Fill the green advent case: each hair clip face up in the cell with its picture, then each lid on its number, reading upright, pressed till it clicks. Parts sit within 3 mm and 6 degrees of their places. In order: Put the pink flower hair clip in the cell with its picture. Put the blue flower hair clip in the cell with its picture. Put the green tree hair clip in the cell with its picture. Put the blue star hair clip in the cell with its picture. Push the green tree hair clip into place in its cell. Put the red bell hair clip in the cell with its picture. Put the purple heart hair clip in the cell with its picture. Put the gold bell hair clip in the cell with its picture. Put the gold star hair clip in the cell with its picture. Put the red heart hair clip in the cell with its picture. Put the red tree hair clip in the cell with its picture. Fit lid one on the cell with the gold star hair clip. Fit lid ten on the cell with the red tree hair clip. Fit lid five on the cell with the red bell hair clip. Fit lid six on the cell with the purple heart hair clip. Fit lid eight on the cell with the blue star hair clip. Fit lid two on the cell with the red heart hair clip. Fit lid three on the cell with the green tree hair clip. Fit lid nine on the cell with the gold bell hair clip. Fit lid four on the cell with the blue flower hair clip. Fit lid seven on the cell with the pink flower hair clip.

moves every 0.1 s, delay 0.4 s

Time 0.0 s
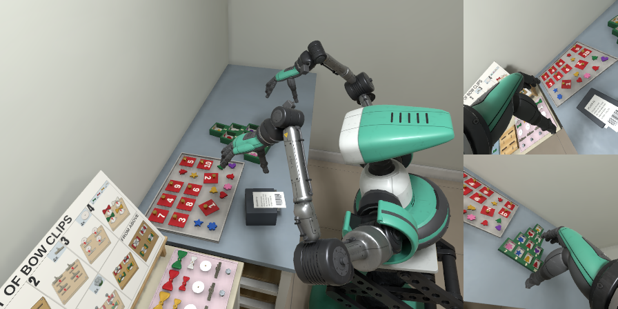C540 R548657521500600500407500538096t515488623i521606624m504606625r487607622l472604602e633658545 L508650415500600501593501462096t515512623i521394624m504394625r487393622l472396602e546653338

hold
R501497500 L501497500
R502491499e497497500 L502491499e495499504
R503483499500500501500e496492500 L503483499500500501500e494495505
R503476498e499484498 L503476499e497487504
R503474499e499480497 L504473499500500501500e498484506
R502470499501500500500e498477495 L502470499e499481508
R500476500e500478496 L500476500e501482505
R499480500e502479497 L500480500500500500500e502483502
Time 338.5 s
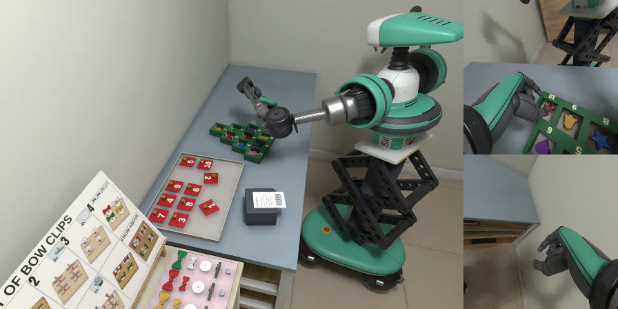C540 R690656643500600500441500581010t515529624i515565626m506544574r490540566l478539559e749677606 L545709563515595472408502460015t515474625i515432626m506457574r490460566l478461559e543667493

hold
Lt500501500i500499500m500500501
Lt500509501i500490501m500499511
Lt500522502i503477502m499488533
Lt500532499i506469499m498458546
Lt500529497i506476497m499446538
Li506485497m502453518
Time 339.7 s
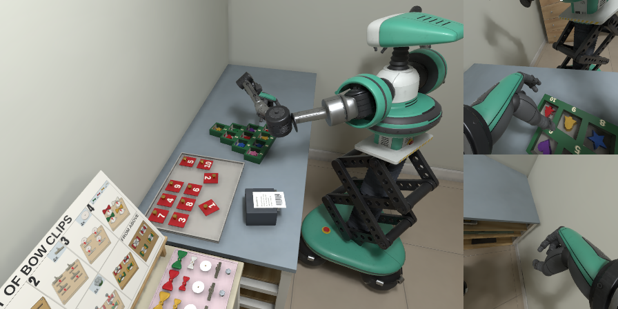C540 R690656643500600500441500581010t515529624i515565626m506544574r490540566l478539559e749677606 L545706563515595471409502460094t515510624i522397625m505406626r490460566l478461559e543666493

Le504514503
Le506519505
Le507521506
Le508520507
L500500500e509521508
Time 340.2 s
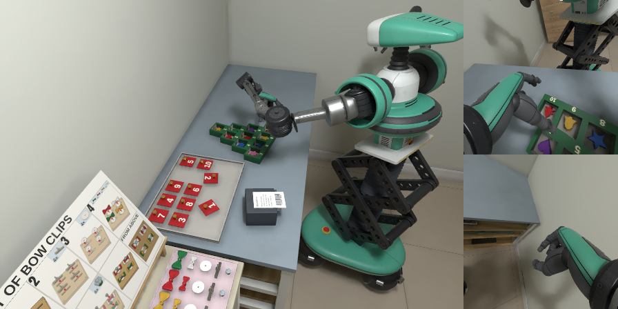C540 R690656643500600500441500581010t515529624i515565626m506544574r490540566l478539559e749677606 L545706563515595471408502460096t515512623i524394624m506394625r490460566l478461559e543667493

Le508517508
hold
hold
L498499497500499500500t500499500i500504501m500501500
L496500493501496501500t500494501i500510501m500507500e497495488
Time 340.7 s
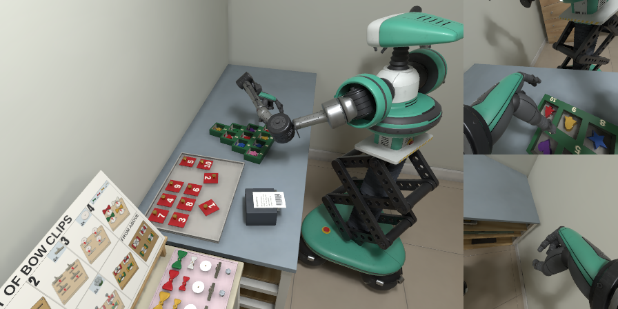C540 R690656643500600500441500581010t515529624i515565626m506544574r490540566l478539559e749677606 L545706563515595472409503460096t515512623i524394624m506394625r490460566l478461559e547677496

L493500487501493501500t500489501i500514501m500512500e495490476
L489500480501489501500t500485501i500512500m500512500e495485467
L485500473502485500500t500487500i500511500m500512500e496482458
L483500469502483501500t500488500i500512500m500512500e500480452
L482502467502481501500t500487500i500512500m500512500
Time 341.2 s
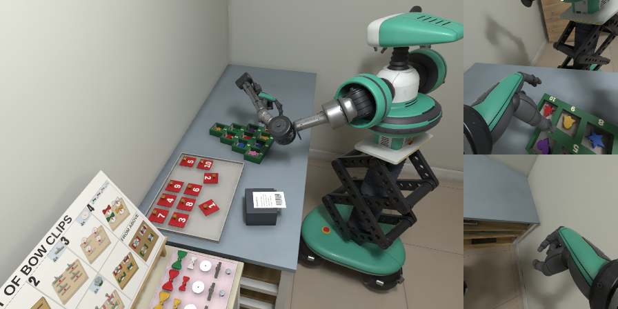C540 R690656643500600500441500581010t515529624i515565626m506544574r490540566l478539559e749677606 L544706562516595472410502457096t515510623i523399625m506396625r490460566l478461559e547679495

L481501467502481501500t500487500i500512500m500512500
L481501466502481501500t500489500i500512500m500512500
L481500466501481502500t500491500i500511500m500512500
L481500466501481502500t500491500i500505500m500510500
L482501467501481502500t500497500i500503500m500505500
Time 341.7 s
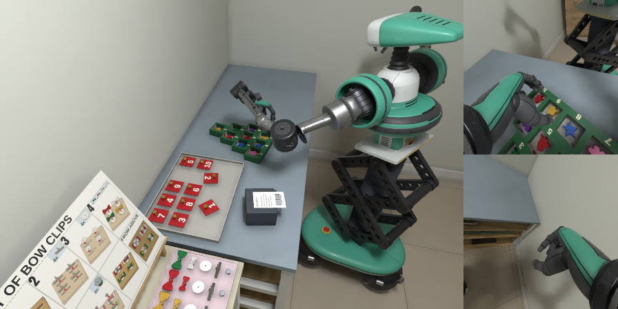C540 R690656643500600500441500580010t515529624i515565626m506544574r490540566l478539559e749677606 L536707548520596480424502435057t515490624i523419625m506416625r490460566l478461559e546670474

L481501467501481502500t500497500m500503500e514436484
L481500466501481502500i500503500
L480500466501481502500t501493499i500504499m500504499r500500498l501500499
L481500466501481503500t500498500i500501500m500501500r500500501l501500500e517478486
L481501466500481503500i500499500r500500501e518489483
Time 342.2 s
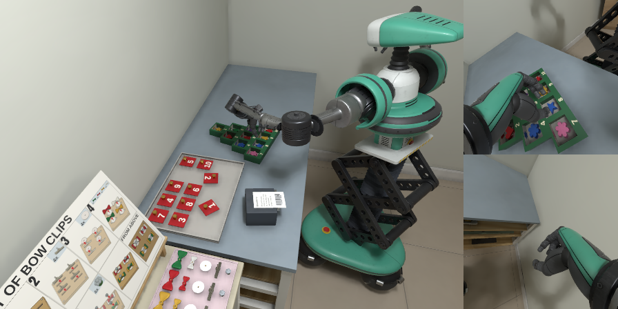C540 R690656643500600500441500580010t515529624i515565626m506544574r490540566l478539559e749677606 L527707531522597490450502413028t515475624i523432626m506432625r490460566l478461559e551643454

L482501466500481503500r500500501l500500501e517494483
L482501467500481502500e517496484
L482500468500481502500i500499500e517500483
L482501467499482502500e516503484
L482501467499482503500e515504485
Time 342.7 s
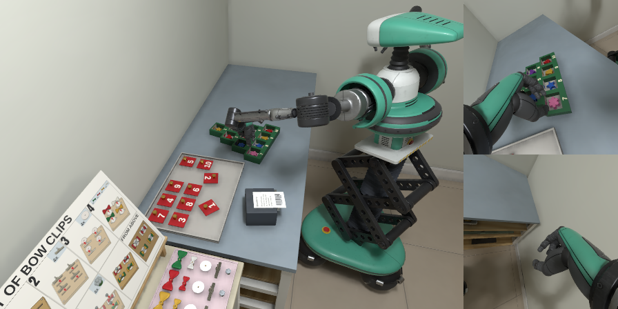C540 R690656643500600500441500580010t515529624i515565626m506544574r490540566l478539559e749677606 L516707514520598499482502402022t515472624i523435625m506434625r490460566l479461559e560626447

L482501467499481503500e516505485
L482500468499481503500e515506486
L482500468499482502500e513508488
L481501467499482502500e513508489
L482501468498481502500e513509489
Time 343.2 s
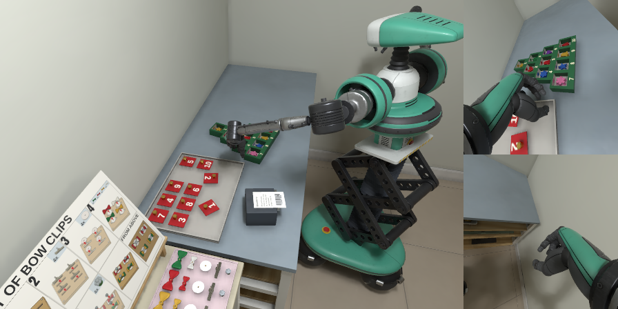C540 R690656643500600500441500581010t515529624i515565626m506544574r490540566l478539559e749677606 L507708497515599505516502401024t515472624i524434625m506434625r490460566l479461560e568627439

L482500468498481503500e512508490
L482500468498481503500e509503494
L482501467498481502500
L481501467498481502500
L482501468498481502500
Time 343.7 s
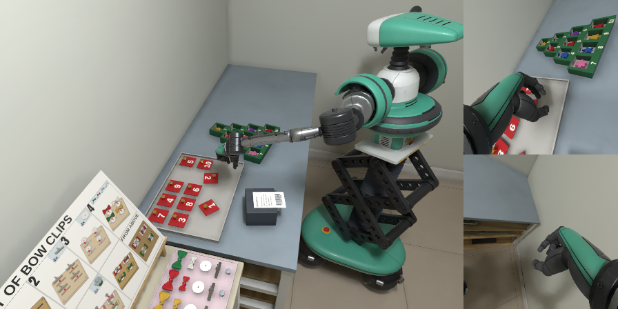C540 R690656643500600500441500581010t515529624i515565626m506544574r490540566l478539559e749677606 L497708480509599507549502413024t515472624i524434625m506434625r490460566l479461560e576631432

L482502468497481502500
L482502468497481501500e498500501
L481503468498482501500
L481504469498482502500
L482506469497481501500
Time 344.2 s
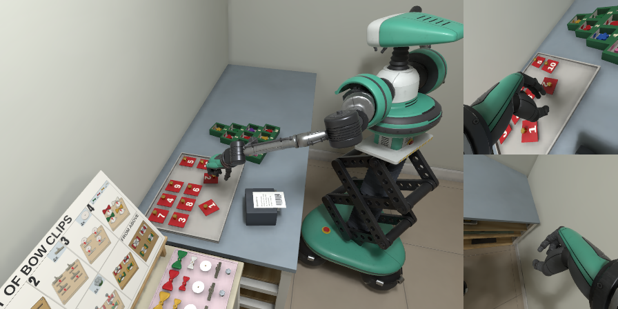C540 R690656643500600500441500581010t515529624i515565626m506544574r490540566l478539559e749677606 L487709463503600507575502434024t515472624i524434625m506434625r490460566l479461560e579631431

L484507471497482501500
L487510477497485501500
L491512484498488501500
L495512492499493501500
L498510497499497500500
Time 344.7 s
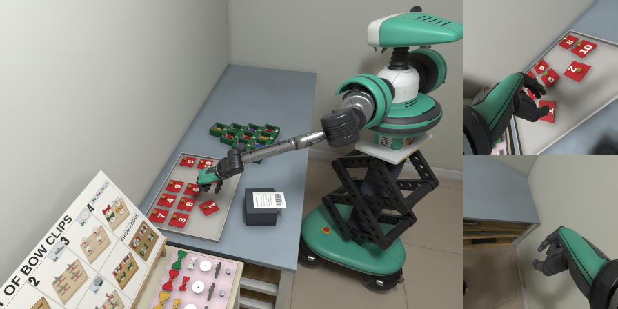C540 R690656643500600500441500581010t515529624i515565626m506544574r490540566l478539559e749677606 L477711446500600503593501463024t515472624i524434625m506434625r490460566l479461560e576630432

hold
hold
hold
L500505501
L500511501499501500500
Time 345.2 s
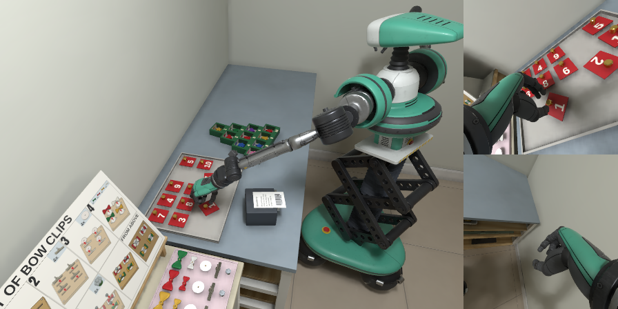C540 R690656643500600500441500581010t515529624i515565626m506544574r490540566l478539559e749677606 L473716439499600501598501480024t515472624i524434625m506434625r490460566l479461560e571631435

L500514502
L500513501
L500510501
L500506500500501500500
L500503500
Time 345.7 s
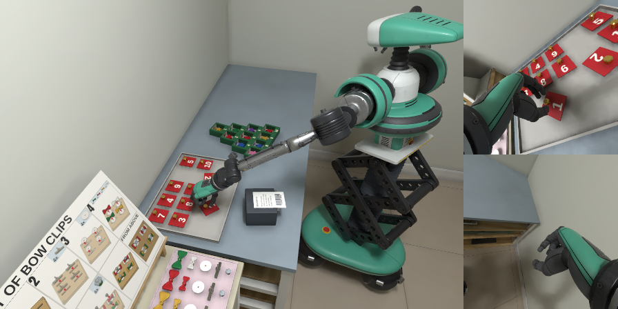C540 R690656643500600500441500581010t515529624i515565626m506544574r490540566l478539559e749677606 L473720439499600500598501480024t515472624i524434625m506434625r490460566l479461560e571632435

hold
hold
Lt500497500i500503500m500503500
Lt500494500i500505500m500505500
Li500505500
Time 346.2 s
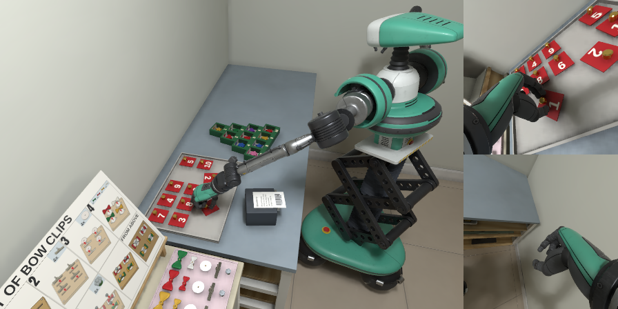C540 R690656643500600500441500581010t515529624i515565626m506544574r490540566l478539559e749677606 L473724439499600500598501479024t515472624i524434625m506434625r490460566l479461560e569635436

Lt500495500i500505500m500505500
Lt500499500i500501500m500501500
Lt500495498i500503499m500503499r500500499l500500499
Lt501492497i500503498m500504498r500500497l500500497
Lt500496499i500502500m500502499l501500497
Lt500496499i500501500m500503499r500500497
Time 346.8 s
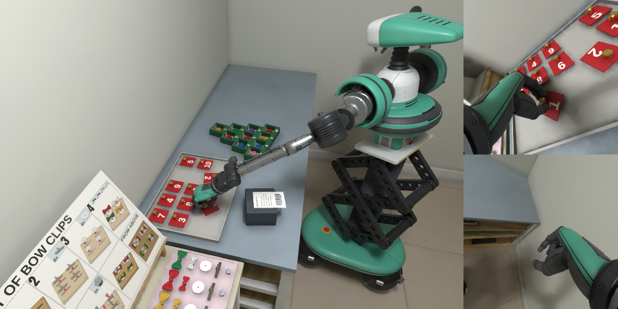C540 R690656643500600500441500581010t515529624i515565626m506544574r490540566l478539559e749677606 L473724439499600500598501479013t515467625i524439625m506439625r490460566l479461560e569635436

Lt500496499i499502500r500500497l501499498
Lt500494498l500500498
Li499503499m500504498r500500497l500500498
Lt500494498r500500497l500500498
Ll501499498
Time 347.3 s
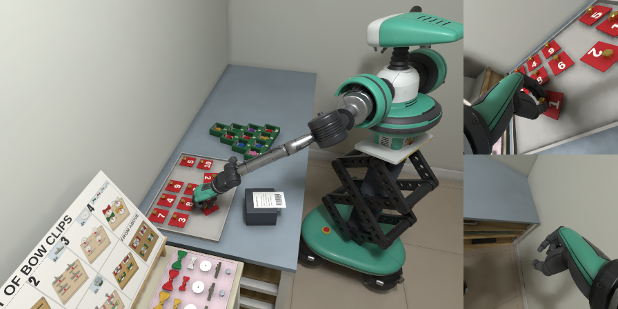C540 R690656643500600500441500581010t515529624i515565626m506544574r490540566l478539559e749677606 L473724439499600500598501479010t516465624i524441625m506440625r490460563l479461557e569635436

L500498500r500499498l500499498
L500494500
L500487500
L500481500m500503499r500499499l500499499
L501475503500501500500
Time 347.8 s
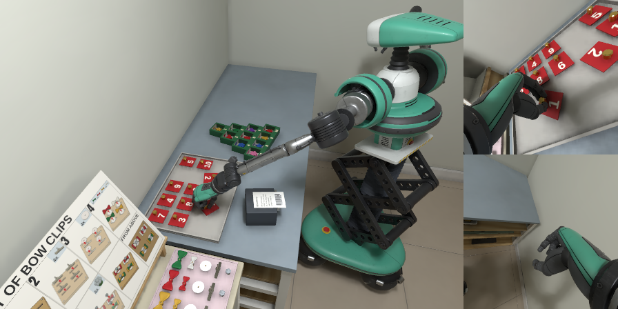C540 R690656643500600500441500581010t515529624i515565626m506544574r490540566l478539559e749677606 L473724439499600500598501479009t516465624i523441625m506441625r490460559l479460554e569635436

L501471508500504500500
L501474523500508500500r499499499
L501480539500511500500e500487504
L502487551500512499500
L502491554500513499500
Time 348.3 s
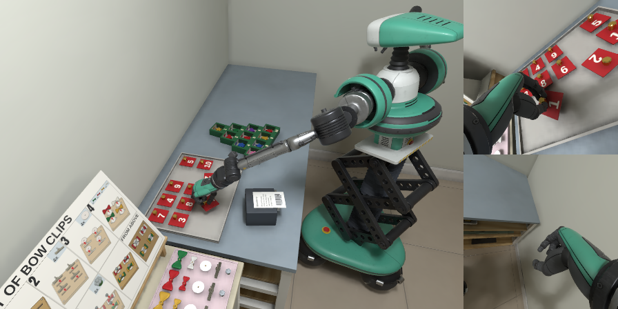C540 R690656643500600500441500581010t515529624i515565626m506544574r490540566l478539559e749677606 L473716440499600499598501478009t516465624i523441625m506441625r490459557l478459552e571631435

L503496555501513500500
L503498555501513500500
L502499555501513500500
L502499556500513500500
L503500556500513500500
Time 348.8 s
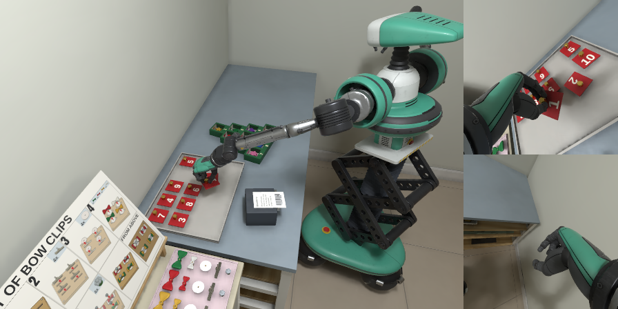C540 R690656643500600500441500581010t515529624i515565626m506544574r490540566l478539559e749677606 L474707460499600499592500461009t516465624i523441625m506440625r490458557l478458552e571625437

L502500556501513500500
L502500555501513500500
L502499555501513500500
L502499555500514500500
L502499555500514501500t499495499
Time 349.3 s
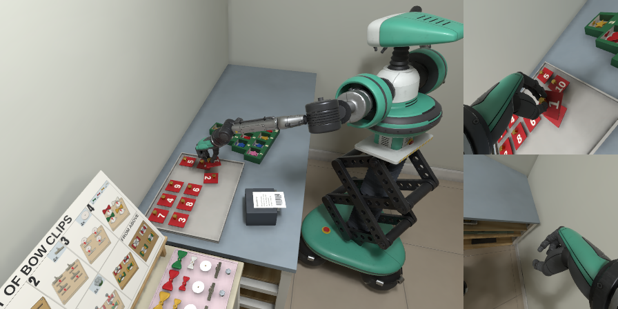C540 R690656643500600500441500581010t515529624i515565626m506544574r490540566l478539559e749677606 L475706489499600499580500440009t516465624i523441625m506440625r490458557l478458552e565627442

L502500556501513501500
L502499556501513501500
L503499556500513500500
L503499556500513500500
L502501556500513501500
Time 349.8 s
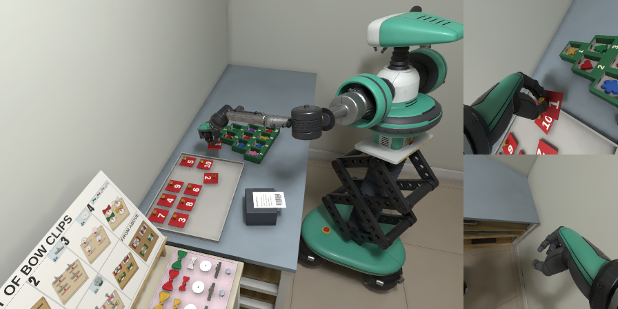C540 R690656643500600500441500581010t515529624i515565626m506544574r490540566l478539559e749677606 L476706518499600500563500422009t515465624i523441625m506440625r490458557l478458552e555639449

L502502555501513501500
L502504553501513501500t500493498i500503499m500504499r500499499
L502507548500512501500t500492498l500500499
L502514535500508501500t500491497i500504499m500505498
L501519520500505500500
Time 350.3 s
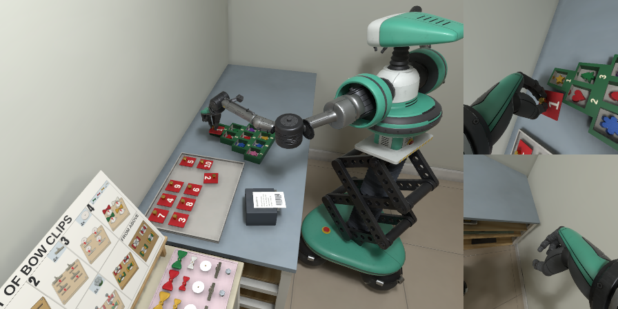C540 R690656643500600500441500581010t515529624i515565626m506544574r490540566l478539559e749677606 L477707547499600500543501410009t515465624i523442625m506440625r490458557l478458552e546658466

L500518507t500491497m500506497
L500512501
L500506499
hold
hold
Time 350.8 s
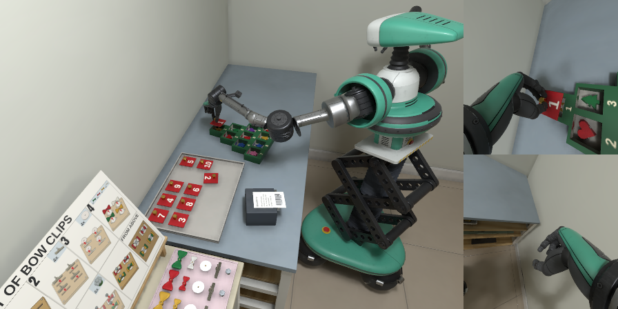C540 R690657643500600500441500581010t515529624i515565626m506544574r490540566l478539559e749677606 L478713568499600500527501404008t515464624i524442625m506440625r490457556l478458551e543667487

hold
L500502499501500501500t500493498m499505498
L500504498501499501500t500494499i499502499m499504499
L500504498501498501500t500495499
L500504498501498501500t500496499m500503499r500500501l501500501
Li500501500r500501502l501500502
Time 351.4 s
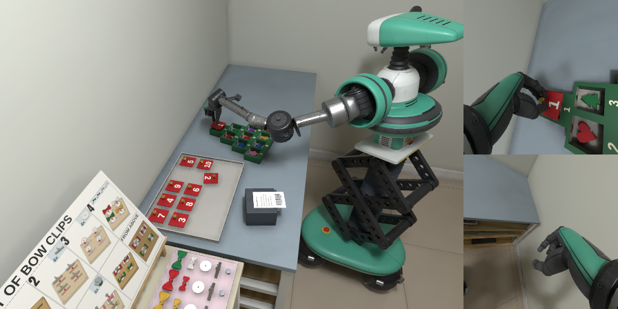C540 R690656643500600500441500581010t515529624i515565626m506544574r490540566l478539559e749677606 L478716568499600501526501404008t515464624i524442625m507441625r490457556l478458551e543669487

L501503500l501501502
Lt500496499r500501502
L500502500l500501501
Lr500500501l500500501
L500501500t500497499r500500501
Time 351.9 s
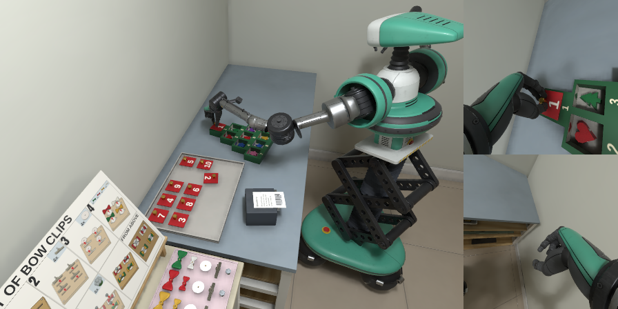C540 R690656643500600500441500581010t515529624i515565626m506544574r490540566l478539559e749677606 L478718567497600502528503404009t515465624i524442625m506441625r490458557l478459552e544669485

Ll501500501
L500502500
L501506499
L502510499499500500500r500500501
L502514498498500499500m500502499
L502518498
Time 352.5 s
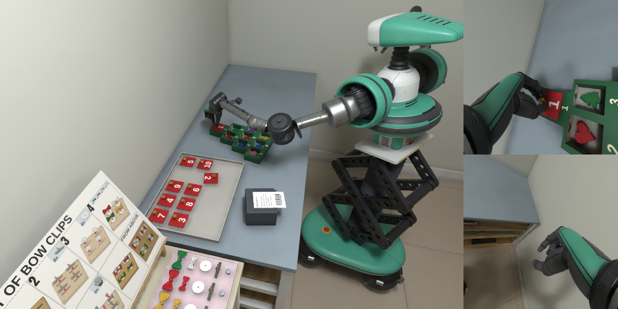C540 R690656643500600500441500581010t515529624i515565626m506544574r490540566l478539559e749677606 L478719567497600502528503404009t515465624i524442625m506441625r490458560l479460554e544670485

L502518498
hold
hold
L501517499
L500509500499500499500
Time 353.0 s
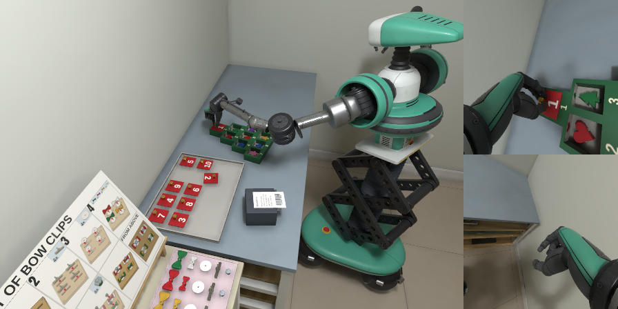C540 R690656642500600500441500580010t515529624i515565626m506544574r490540566l478539559e749677606 L478720567497600502529503404008t514464623i524442625m506439625r490458560l479460554e544670485

L499501501500500500500
L499497501
L500495500
L500495500t500496499i499500500m500502500
Lt500495499
hold
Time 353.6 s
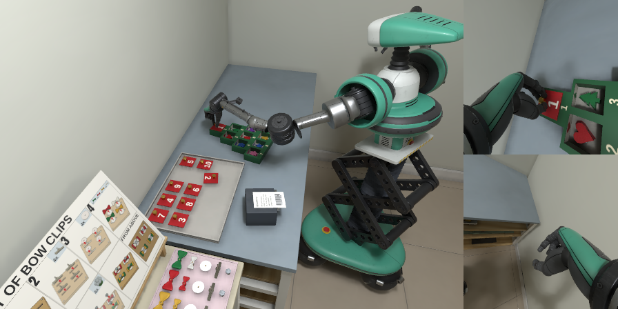C540 R690657643500600500441500581010t515529624i515565626m506544574r490540566l478539559e749677606 L478719567497600502529502404009t515465624i524442625m506440625r490458560l479460554e544670485

hold
Lt500497499m500502499
Lt500499500m500501500
Lt500501500i500499500m500499500
Lt500501500i500498500m500498500
Lt500502500i500498500m500497500
Lt500502500i500497500m500497500
Lt500505500i500494500m500495500r500500501l500500501
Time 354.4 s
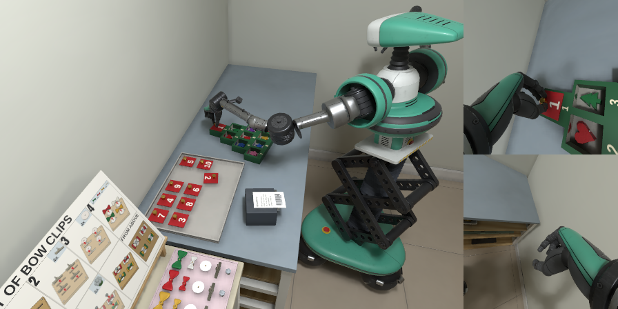C540 R690656643500600500441500581010t515529624i515565626m506544574r490540566l478539559e749677606 L478718567497600502529503404011t515466625i523441625m506440626r490458560l479460554e544670485

Lt500505500r500500502l500501502
Ll500501504
Lr500500502
Lm500500499r500500502
L500497500r500500502l500500502
L500494500
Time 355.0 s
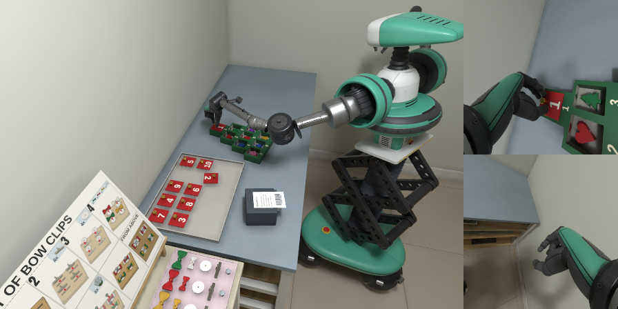C540 R690656643500600500441500581010t515529624i515565626m506544574r490540566l478539559e749677606 L478718567497600502529503404022t515471625i523435625m506434626r490458561l479460555e544670485

L500491499r500501501
L500489499r500501501
L500492500
Lr500501501
hold
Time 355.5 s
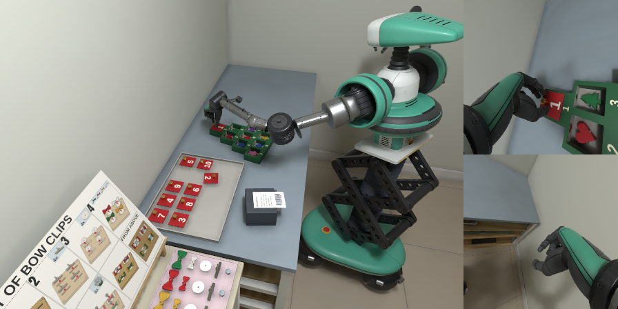C540 R690656643500600500441500581010t515529624i515565626m506544574r490540566l478539559e749677606 L478717567497600502529503404024t515472625i523434625m506433625r490458564l478461559e544669485

hold
hold
L501499500e501505501
Le503512504
Le505517507
L499500500e506517509
